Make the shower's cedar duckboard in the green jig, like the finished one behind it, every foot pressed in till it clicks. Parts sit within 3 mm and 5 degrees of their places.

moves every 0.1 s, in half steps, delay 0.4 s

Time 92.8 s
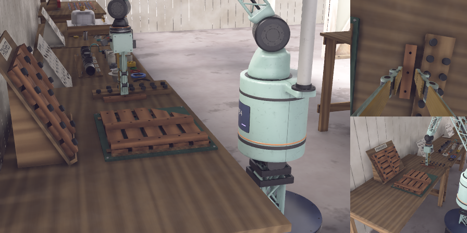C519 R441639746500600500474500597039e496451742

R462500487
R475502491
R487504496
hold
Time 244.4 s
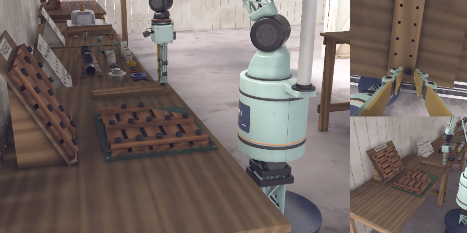C519 R482639784500600500476500597034e516442770

hold
R500500500500500500465
hold
hold
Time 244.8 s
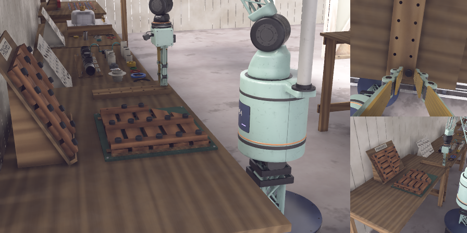C519 R482641784500600500476500597034e514443771

hold
hold
hold
hold
hold
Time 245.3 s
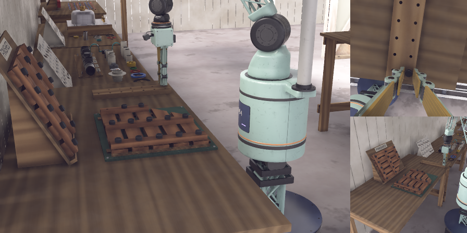C519 R482641784500600500476500597021e514443771

R500488500
R500476500
R502460500
R500452498
R495444491
R489444479
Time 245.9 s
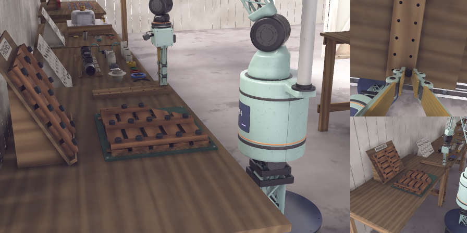C519 R482639784500600500476500597020e516442770

R480456458
R472468439
R458486417
R453496404
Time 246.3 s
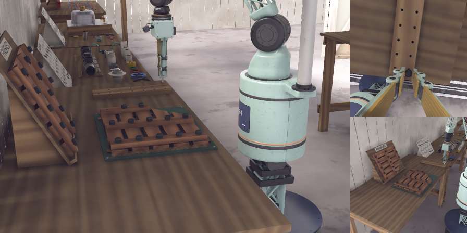C519 R482629783500600500476500597020e526435764

R449502394
R447502392
R447502392
R449502394
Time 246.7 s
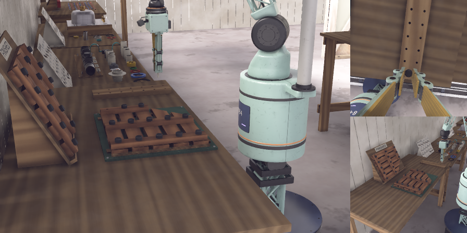C519 R475623770501600502476498597020e525434753

R449502392
R449500392
R447502394
R447502394
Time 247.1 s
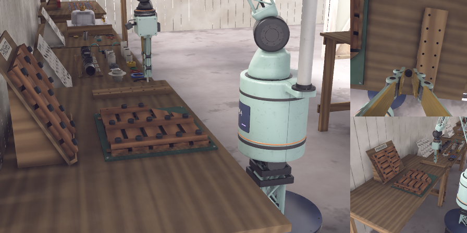C519 R464624748501600503476498597020e520436740

R447502392
R449502392
R449502392
R447502394
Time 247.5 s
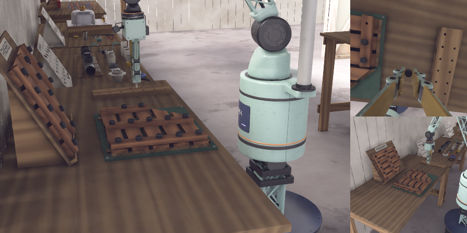C519 R454623727501600502476498597020e514439728

R450502400
R455504407
R463508424
R470512440
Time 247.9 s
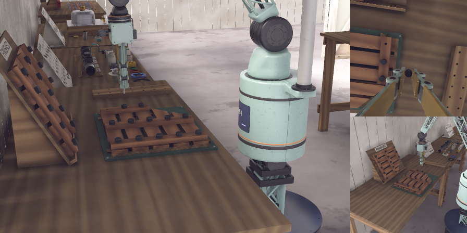C519 R443623705501600502476498597020e509443716

R478518459
R488524473
R494522489
R498514498
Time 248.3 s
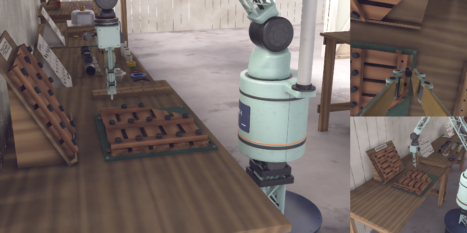C519 R434624688501600502476498597020e504448707

R500508502
hold
hold
hold
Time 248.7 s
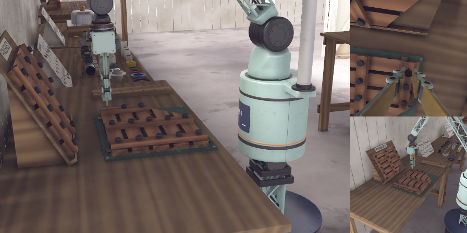C519 R432628683500600501476500597020e501451705

R500506500
R500514500
R500518500
R500518500
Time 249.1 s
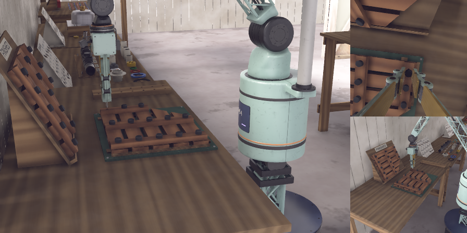C519 R432629683500600500476500597020e501451705

R500520500
R500524500
R500526500
R500530500
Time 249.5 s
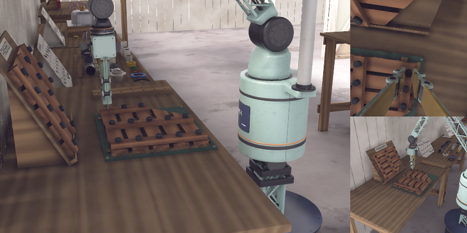C519 R432632683500600500476500597020e499452705

R500530500
R500534500
R500526500
hold
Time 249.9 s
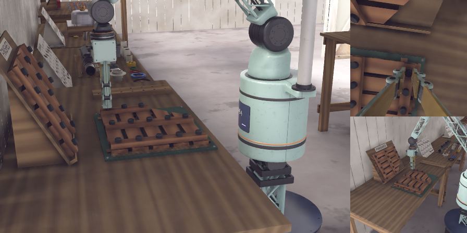C519 R432635683500600500476500597020e496454704

hold
R500512500
R500504500
R500500500
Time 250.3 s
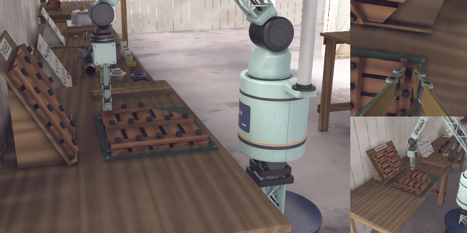C519 R432637683500600500476500597020e495455704

R500496500
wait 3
R500498500
R500502500500500500514
hold
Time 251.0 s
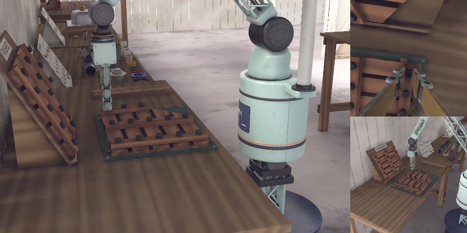C519 R432637683500600500476500597020e495455704

hold
hold
hold
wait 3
R500492500
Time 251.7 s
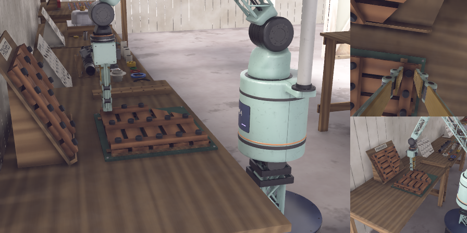C519 R432637683500600500476500597034e495455704

R500480500500500500540
R502464502500500500540
R504452501500500500540
R510438503500500500540
R514426502500500500540
R523422505500500498540
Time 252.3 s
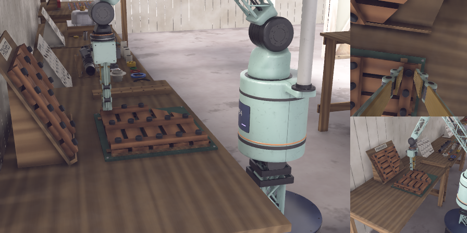C519 R432635683500600500476500597034e498453704

R527420506500500498540
R534422510500500498540
R538424509500500498537
R538434509
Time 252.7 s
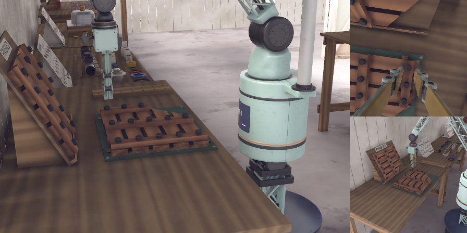C519 R434621684499600500476500597035e509445708

R536442509502500498500
R527458506
R519474505
R508490503
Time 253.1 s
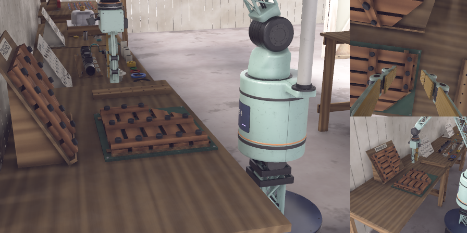C519 R441605685499600499476500597089e523436712

hold
R500500498
hold
R500500500
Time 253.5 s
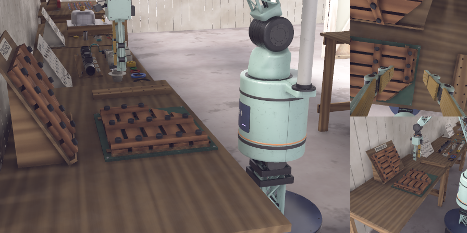C519 R446598687499600500476500597090e529433714

hold
hold
hold
hold
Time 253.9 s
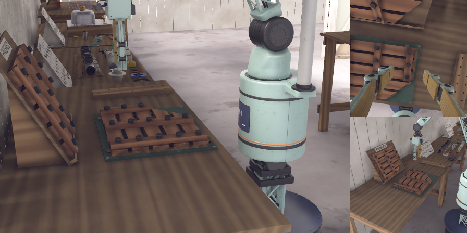C519 R447597687500600500476500597090e529433714

hold
hold
hold
hold
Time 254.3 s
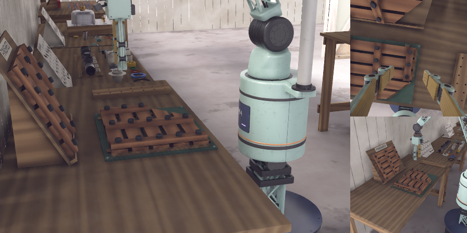C519 R447597687500600500476500597090e529433714

hold
hold
hold
hold
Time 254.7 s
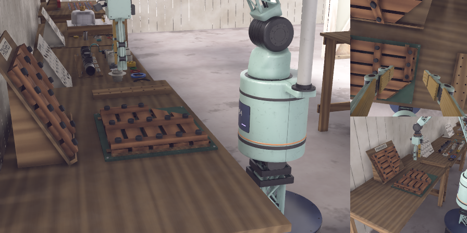C519 R446597687500600500476500597090e529433714

done
